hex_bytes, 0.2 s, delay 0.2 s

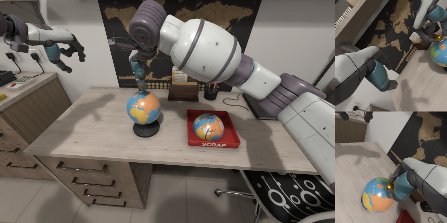R -111 273 516, 1 100 -1, -38 1 93, 16, tips 20 32 153, 24 82 155, 9 55 86. L -360 187 530, -9 90 42, -48 33 -81, 27, tips 21 -25 153, 22 -91 155, 8 -54 93. Base. Camera 528, 0 63 78, 100 0 0

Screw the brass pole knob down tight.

800800800800800800FCE7C684B7F58397B17F6800800800800800800800800800C69800800800800800800800800800800800800
